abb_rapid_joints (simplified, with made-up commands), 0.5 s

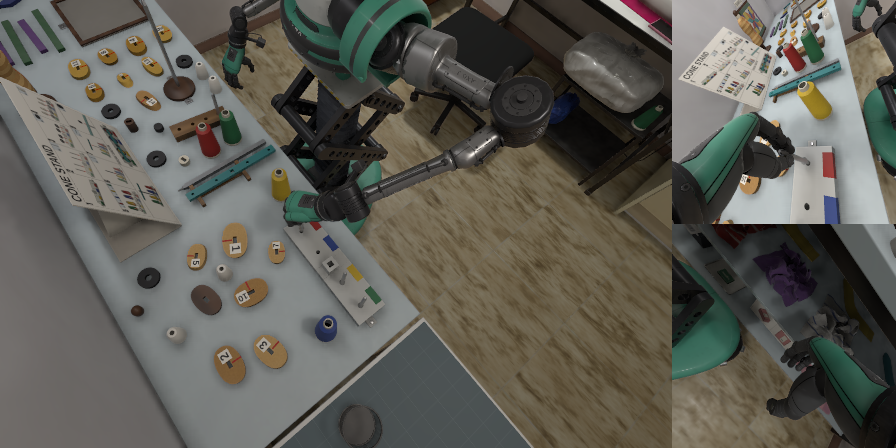R joints -53 12 26 121 42 -54 -37, 114 -367 624, -34 -8 -94, 91 25 -35, 60, tips 15 9 124, 21 84 125, 4 85 125, -12 85 122, -28 86 109. L joints 44 107 -62 126 127 -35 -65, 345 317 870, 4 -2 -100, -49 87 -4, 0, tips 15 -40 125, 24 -52 125, 7 -56 125, -10 -42 58, -22 -41 52. Torso joints 239. Base. Camera 566 634 1698, -30 -28 -91, -79 61 7
T_ROB_R: MoveAbsJ [-53.1,11.5,26.1,120.8,42.2,-53.6,-37.5], v10, fine, tool0;
T_ROB_R: g_MoveTo 60.2;
T_ROB_R: Set_thumb [15.1,9.3,124.5];
T_ROB_R: Set_index [21.0,84.3,125.5];
T_ROB_R: Set_middle [4.1,84.6,125.4];
T_ROB_R: Set_ring [-12.4,85.0,121.7];
T_ROB_R: Set_little [-27.9,86.4,109.1];
T_ROB_L: MoveAbsJ [44.0,107.4,-62.2,126.3,126.8,-35.1,-64.9], v10, fine, tool0;
T_ROB_L: g_MoveTo 0.0;
T_ROB_L: Set_thumb [15.3,-39.6,124.6];
T_ROB_L: Set_index [24.1,-52.3,125.1];
T_ROB_L: Set_middle [6.9,-55.6,125.4];
T_ROB_L: Set_ring [-10.1,-42.0,57.8];
T_ROB_L: Set_little [-22.0,-40.8,52.2];
Set_torso [238.8];
Set_base [0.0,0.0,0.0];

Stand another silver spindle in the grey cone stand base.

T_ROB_R: g_MoveTo 60.1;
T_ROB_R: Set_thumb [15.2,9.8,124.5];
T_ROB_R: Set_index [21.0,84.9,125.5];
T_ROB_R: Set_middle [4.0,84.6,125.3];
T_ROB_R: Set_ring [-12.4,84.5,121.7];
T_ROB_L: MoveAbsJ [43.1,106.0,-62.8,125.3,125.9,-34.2,-65.2], v30, fine, tool0;
T_ROB_L: Set_thumb [14.6,-46.6,122.4];
T_ROB_L: Set_index [22.7,-49.7,124.4];
T_ROB_L: Set_middle [6.4,-49.8,122.6];
T_ROB_L: Set_ring [-10.2,-42.1,57.7];
T_ROB_L: Set_little [-21.7,-40.8,52.1];
Set_base [0.1,-0.1,0.0];
